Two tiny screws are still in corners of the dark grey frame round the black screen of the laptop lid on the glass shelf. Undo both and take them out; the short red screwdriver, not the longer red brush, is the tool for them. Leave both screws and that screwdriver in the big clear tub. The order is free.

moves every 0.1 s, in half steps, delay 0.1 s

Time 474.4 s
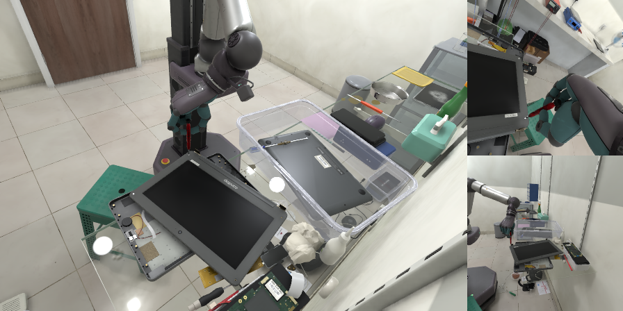C545 R484601369494600500408494462001t518535606i519555608m507545563r490543556l478542551e496529466

R500498500500454500500t499505498i501494497
R500498500500454500500
R500498500499454498500
R498498501499454498500
R500498500499454498500
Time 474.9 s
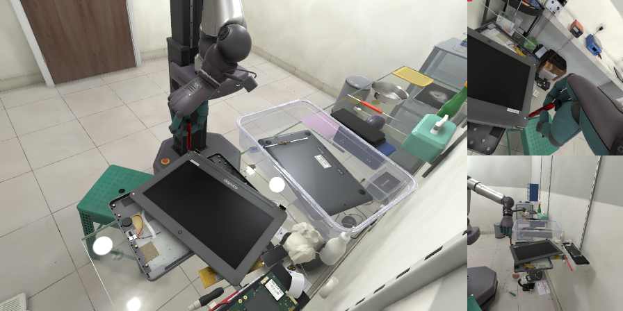C545 R484601369494600498424494435001t517535607i519555608m507545563r490543556l478542551e492525473

R498498501500454500500
R500498500500456500500
R500498500498454501500
R498498501498454501500e469492519
R498498501500454500500
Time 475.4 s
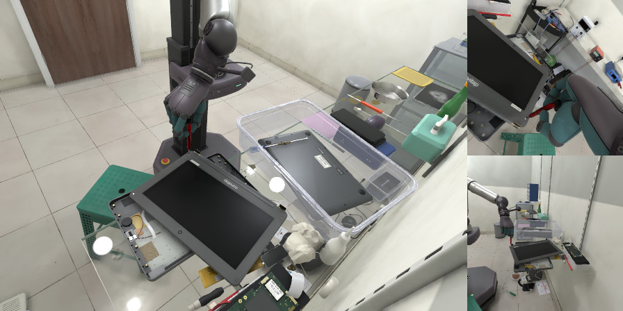C545 R484601368495600496449494414000t517535607i519555608m507545563r490543556l478542551e488522478

R498498501500456500500
R500500500499454498500
R500500500499454498500
R500500500500454500500
R500500500500454500500
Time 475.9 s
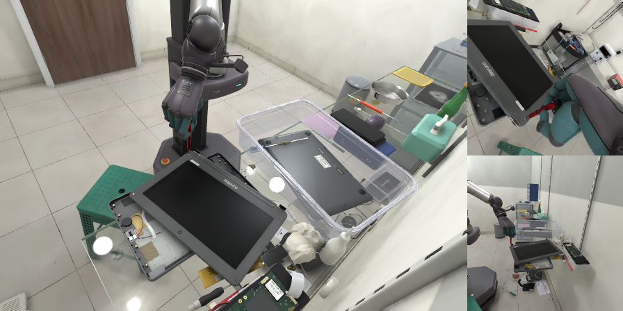C545 R484601368496600495478494403000t517535607i519555608m507545563r490543556l478542551e481521481

R500500500500454500500
R500500500500454500500
R500498500500454500500
R501498502500454500500
R501498502499454498500
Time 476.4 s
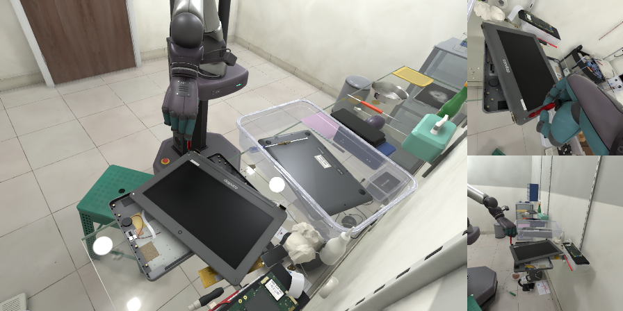C545 R484601367498600495510495401000t517535606i519555608m507545563r490543556l478542551e472523481

R500498503499454498500
R498498501500454500500
R500500500500454500500
R501500502500454500500
R501498502500454500500e434540480
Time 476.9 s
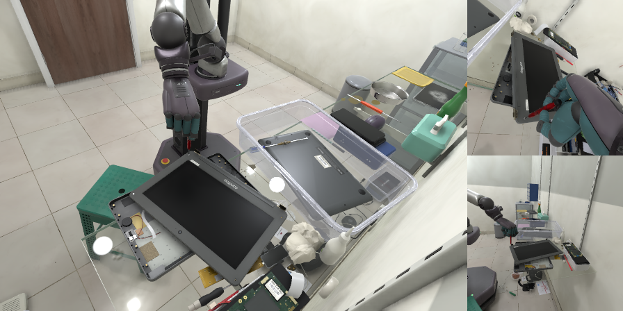C545 R485601367500600494541495409000t517535606i519555608m507545563r490543556l478542551e460527479

R501498502499454498500
R500498500499454498500
R501498502500454500500
R501498502500454500500
R502500503500454500500
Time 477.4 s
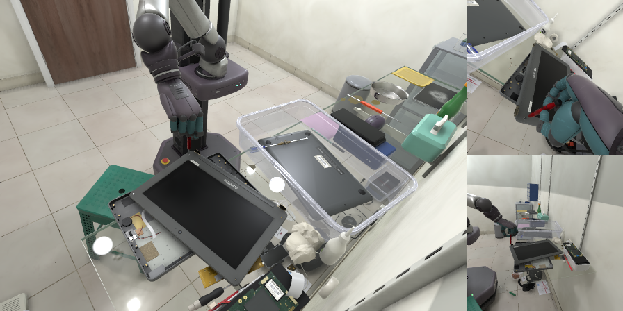C545 R485601367502600494568495426000t517535606i519555608m507545563r490543556l478542551e448535474

R501500502500456500500
R501500502500456500500
R502500503500454500500
R502500503500454500500
R501500504500454500500
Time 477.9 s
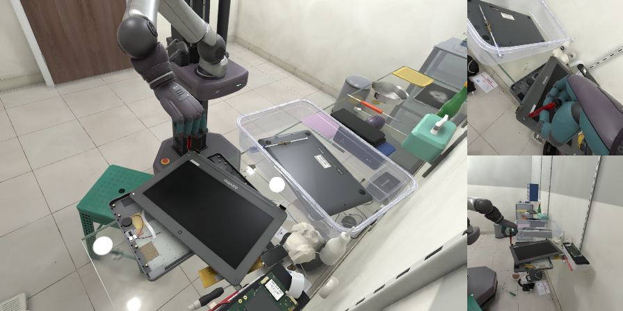C545 R485601367504600495587494451000t517535606i519555608m507545563r490543556l478542551e442544467

R502500503500454500500
R501500502500454500500
R502500503500454500500
R502500503500454500500t501505498i501495497
R502500503501454502500
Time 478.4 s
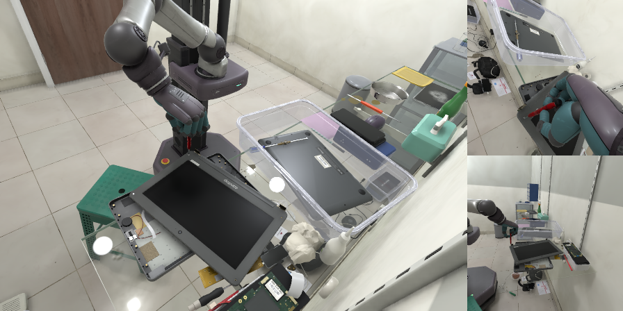C545 R486601368505600496598494482000t517535606i519555608m507545563r490543556l478542551e441552459

R501500504501454502500
R501500504501456502500
R501500504500456500500
R502500503500454500500
R502500503500454500500
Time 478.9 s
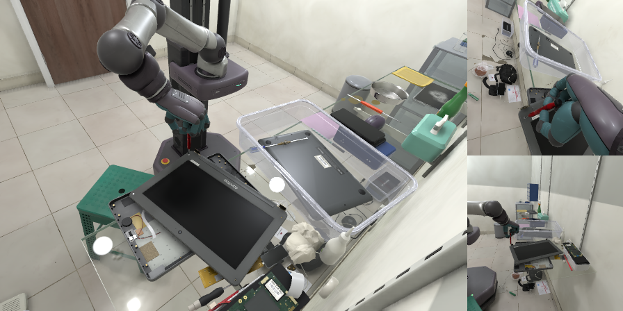C545 R486601368506600498599495513001t518535606i519555608m507545563r490543556l478542551e445559449

R502500503500456500500
R501500504501468502500
hold
hold
hold
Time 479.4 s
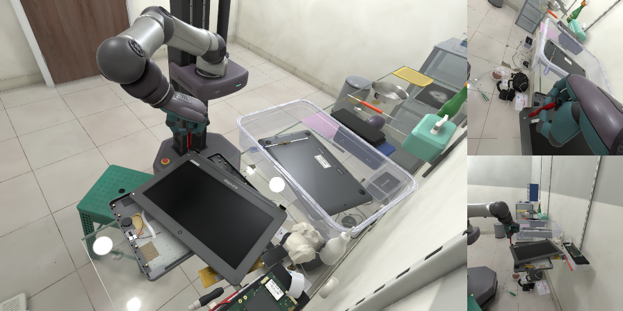C545 R486601368506600500593494536001t518535606i519555608m507545563r490543556l478542551e452565441

hold
R500496503
R501494502
R501492502
R500490503499506498500
R497490502497532500500
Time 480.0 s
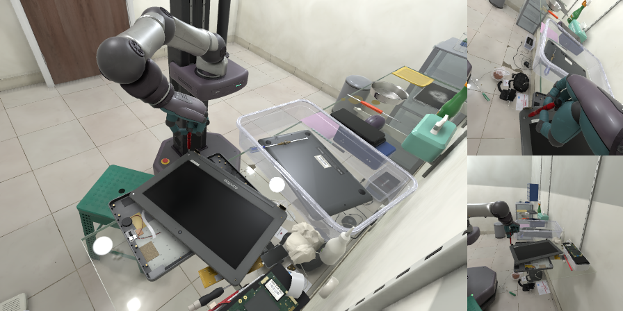C545 R486601368506600500593495536001t518535606i519555608m507545563r490543556l478542551e453565441

R494492502498562501500e436456567
R494494502500586500500
R497496502499598498500
R497498502499602498500
R498498504499604498500
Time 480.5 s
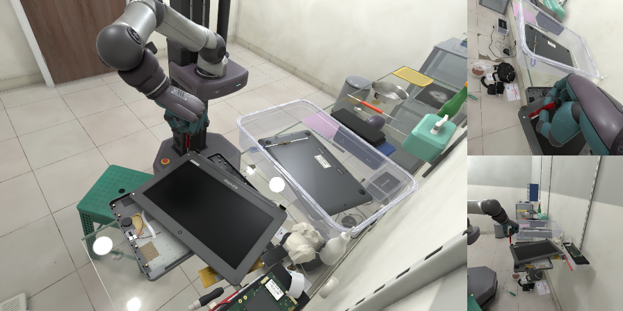C545 R485600368505600498600495498001t518535606i519555608m507545563r490543556l478542551e443556453

R497498502499604498500
R497498502499604498500
R497498502497602500500
R497498502497602500500
R497500502497602500500
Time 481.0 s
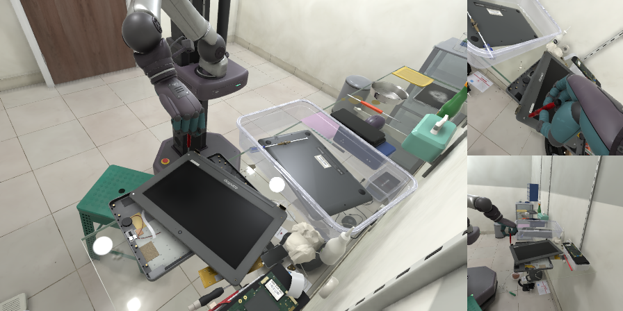C545 R485600368502600496574495433001t518535606i519555608m507545563r490543556l478542551e445538472

R498500504497602500500
R498498504498602501500
R498494504498602501500
R498492504498602501500e621472510
R498492504497602500500e601486500
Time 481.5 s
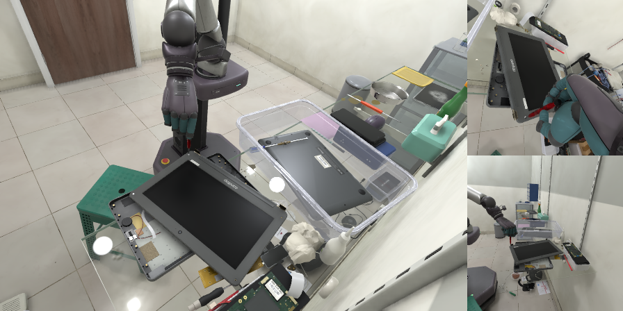C545 R484601368498600496512496401001t518535606i519555608m507545563r490543556l478542551e470523481

R498494504498602501500e582498485
R498494501497602502500
R498496501498604504500
R498496501500604503500
R500496503500604503500
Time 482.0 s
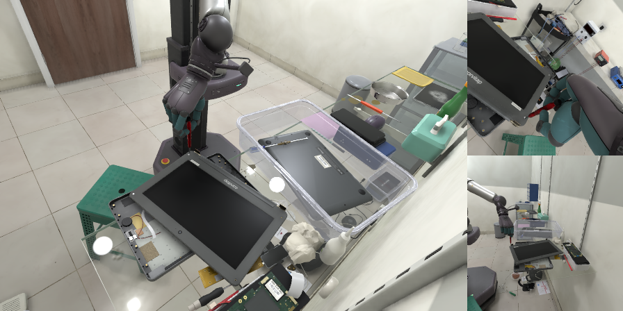C545 R484600369496600497445495417001t518535606i519555608m507545563r490543556l478542551e487522479

R501498504500604503500
R501500504501602502500
R502500506501602502500e537558411
R502500506501602502500
R504500505501602502500
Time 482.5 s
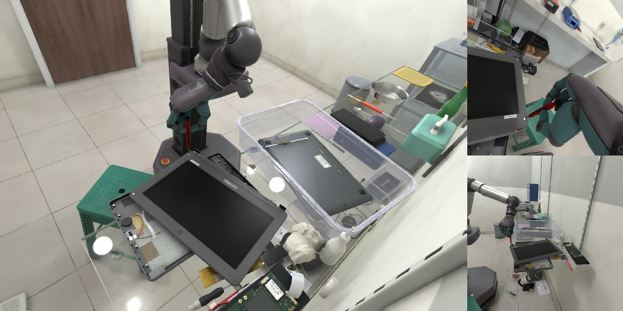C545 R484600369495600500404495473001t518535606i519555608m507545563r490543556l478542551e496530465

R504500505503602500500
R504500505502598499500
R504502505502570499500
R501504504502540499500
hold
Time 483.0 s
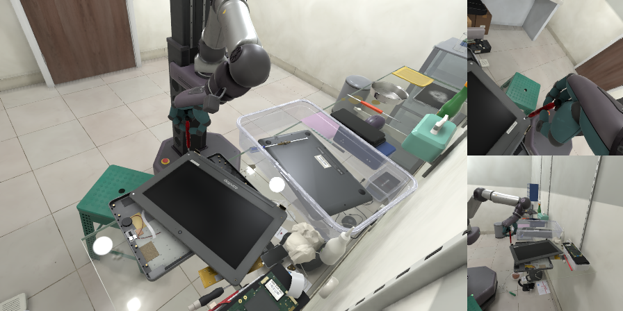C545 R484600370496600503408495539001t518535606i519555608m507545563r490543556l478542551e501545447

hold
hold
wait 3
R498500501
R498502501
hold
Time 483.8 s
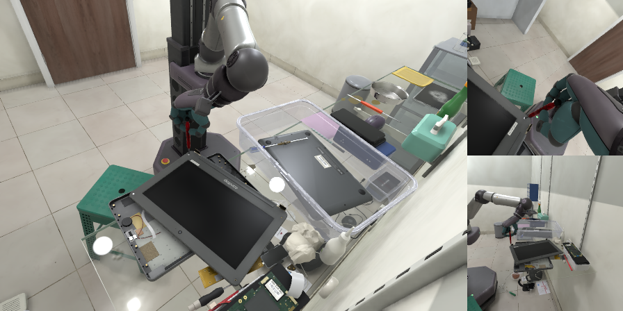C545 R484600370496600504411495545001t518535606i519555608m507545563r490543556l478542551e501547445

R500502503
hold
R500500503
hold
hold
R498500501500486500500
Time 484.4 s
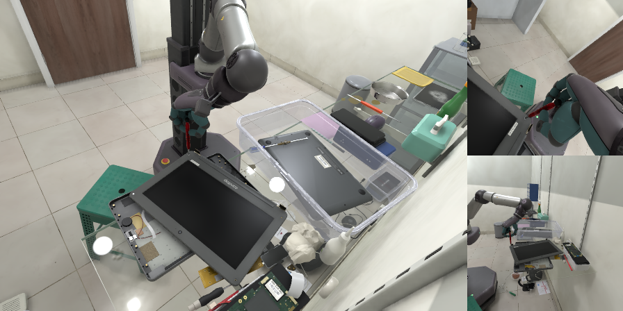C545 R484601370496600504411495545001t518535606i519555608m507545563r490543556l478542551e501547445

R498500501500472500500
R498500501500460500500
R498500501498454501500
R500500500498454501500e491458540
R500498500500454500500
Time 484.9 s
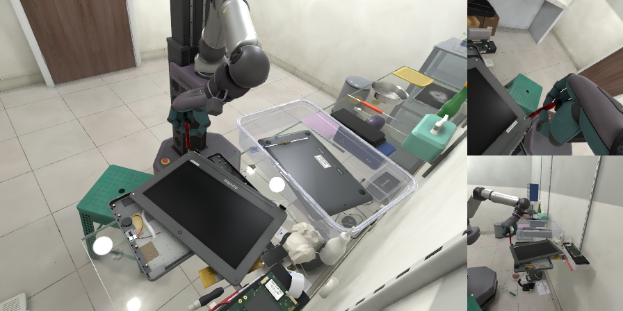C545 R484601370495600503403495525001t518535606i519555608m507545563r490543556l478542551e501542450

R500498500500454500500
R498498501500454500500
R498498501498454501500
R498500501500454500500
R498500501500454500500
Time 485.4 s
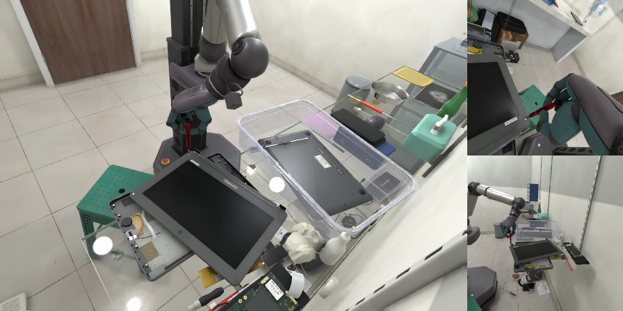C545 R484601369494600502400494494001t518535606i519555608m507545563r490543556l478542551e499535458

R498500501500454500500
R498498501500454500500
R500498500500454500500
R500500500498454501500t502505498i501495498
R500500500498454501500
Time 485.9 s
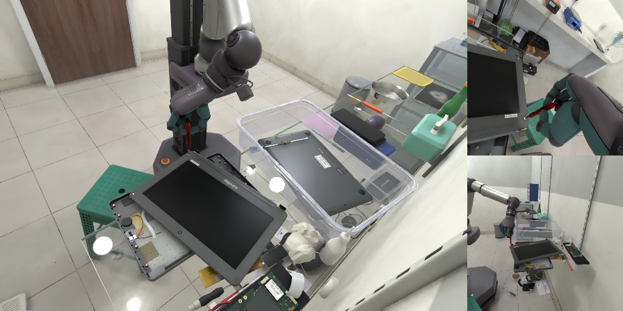C545 R484601369494600500408495462001t518535606i519555608m507545563r490543556l478542551e496529465

R498500501500456500500
R498500501500456500500
R497500500500454500500
R500500500500454500500
R500498500500454500500
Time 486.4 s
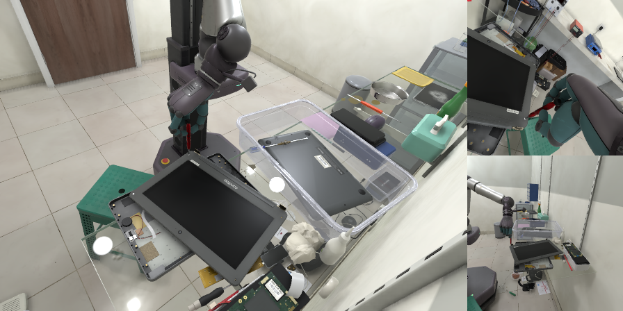C545 R484601368494600498424494435001t519535606i519555608m507545563r490543556l478542551e492525472

R500498500500454500500
R500498500499454498500
R500500500499454498500e470490523
R498498501497454500500
R498500501498454501500
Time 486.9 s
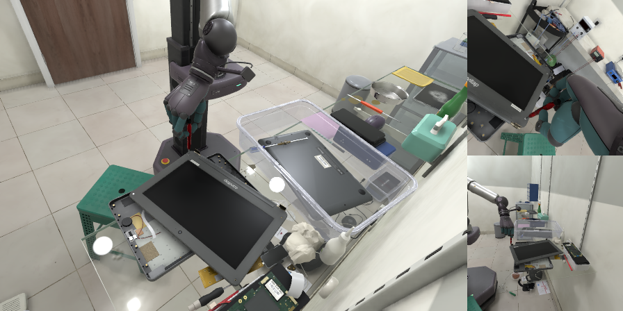C545 R484601368495600497449495414001t519535607i519555608m507545563r490543556l478542551e488522478

R498500501500454500500
R500500500500456500500
R500500500500456500500
R500498500499454498500
R500498500499454498500
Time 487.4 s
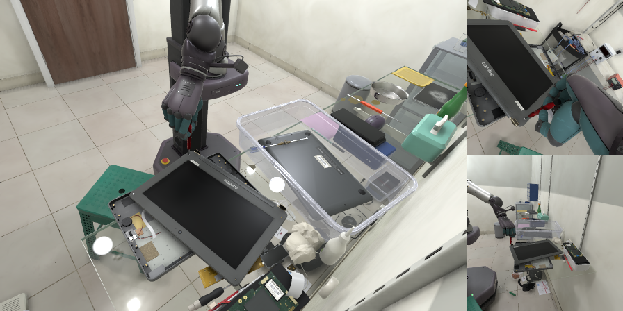C545 R484601368496600495478495403001t519535607i519555608m507545563r490543556l478542551e481521481

R500500500500454500500
R500500500500454500500
R500498500500454500500
R500498500500454500500
R500498500500454500500
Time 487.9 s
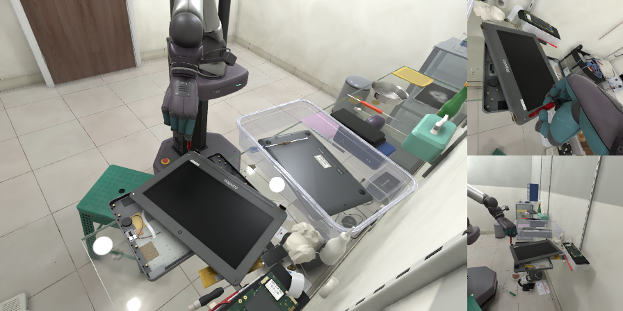C545 R484601367498600495510495401001t519535607i519555608m507545563r490543556l478542551e472523481

R501500502499454498500e430526491
R501500502499454498500
R501498502499454498500
R501498502500454500500
R501498502500454500500
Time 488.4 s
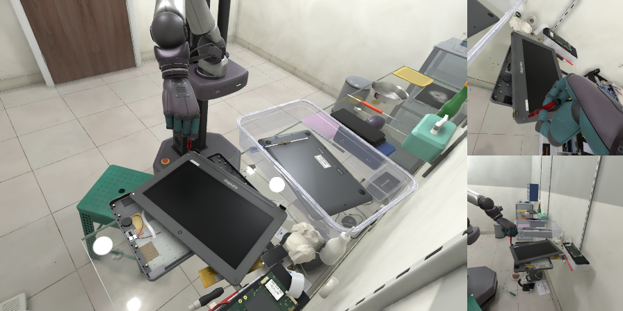C545 R485601367500600494541495409001t519534607i519555608m507545563r490543556l478542551e459527479

R501498502500454500500t500505497
R501498502499454498500
R501498502499454498500
R501500502500454500500
R501500502500454500500
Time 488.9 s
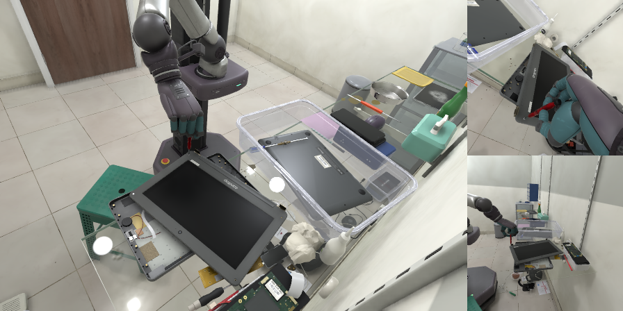C545 R485601367502600494567494426001t519534606i519555608m507545563r490543556l478542551e448535474

R501500502500454500500
R502498503500454500500
R502500503500456500500e473548462
R502498503500456500500
R501500504500454500500
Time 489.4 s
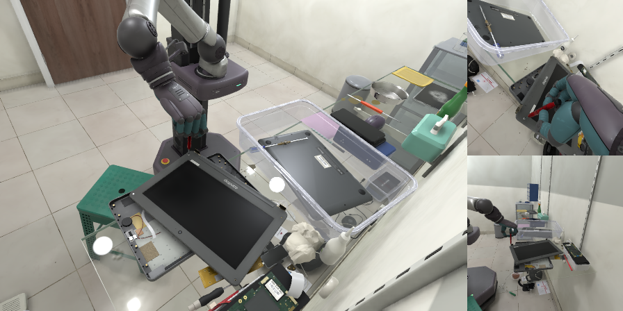C545 R486601367503600495587495451001t519534606i519555608m507545563r490543556l478542551e442544467

R502500503500454500500
R502500503500454500500
R502500503500454500500
R502500503500454500500
R502500503500454500500t500505498i501495497
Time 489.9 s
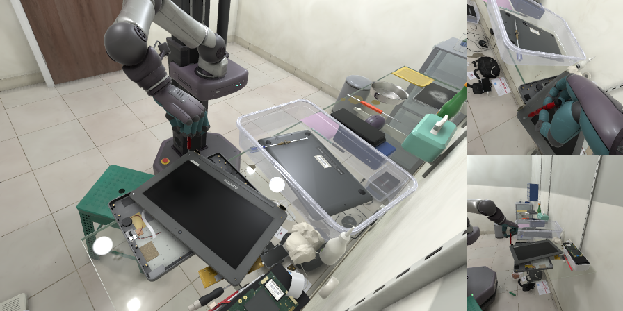C545 R486601368505600496598494482001t519534606i519555608m507545563r490543556l478542551e440552459

R501500504501454502500
R501500504501456502500
R501498504501454502500
R502498503500454500500
R502498503500454500500
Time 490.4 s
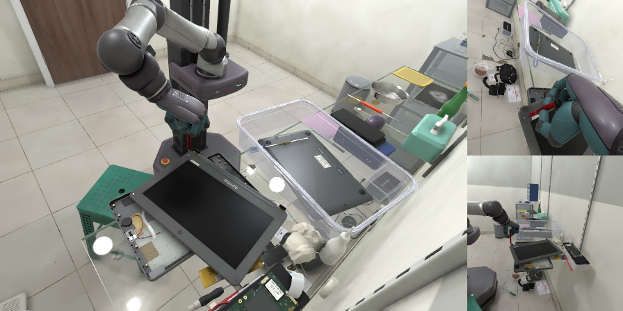C545 R486601368505600498599495513001t518534606i519555608m507545563r490543556l478542551e445559449

R501500504500458500500
R501500504500470500500
hold
hold
hold
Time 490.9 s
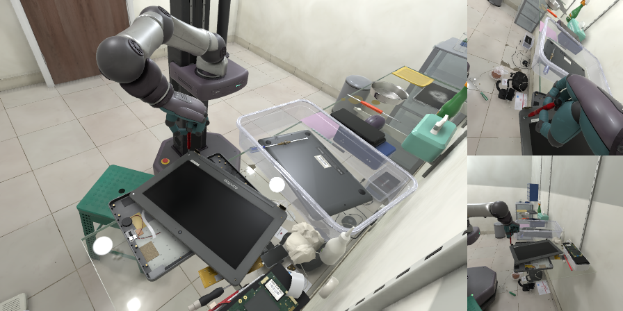C545 R486601368506600499593495535001t518534606i519555608m507545563r490543556l478542551e452565442

hold
R500498503
R500494503
R500490503
R502484503500498500500
R505472504
R508462504
